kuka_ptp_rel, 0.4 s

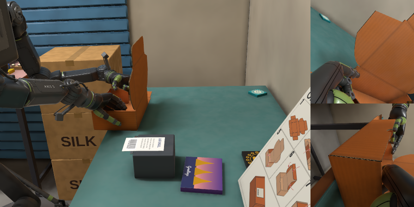R joints 68 37 -101 102 20 -26 -5, 514 -33 820, 72 1 -69, -6 100 -4, 39, tips 15 28 123, 21 85 125, 4 77 125, -13 76 122, -28 75 110. L joints 4 16 13 85 93 -60 1, 496 210 853, 13 -97 -19, -99 -13 -2, 50, tips 21 -10 123, 16 -106 124, 6 -44 75, -10 -40 66, -21 -39 60. Torso joints 417. Base. Camera 759 -1042 1297, -10 92 -38, 99 9 -5

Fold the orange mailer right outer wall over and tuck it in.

R: PTP_REL {A1 -0.42, A2 -0.22, A3 0.34, A4 0.26, A5 -0.69, A6 -1.22, A7 0.28}
R: GRIP(2.8)
R: SET_thumb({thumb_x 1.8, thumb_y 17.2, thumb_z -6.0})
R: SET_index({index_x -0.4, index_y -12.5, index_z -1.8})
R: SET_middle({middle_x -0.1, middle_y -9.5, middle_z -1.7})
R: SET_ring({ring_x 1.0, ring_y -3.8, ring_z -0.9})
R: SET_little({little_x 0.0, little_y -5.4, little_z 0.0})
L: GRIP(52.1)
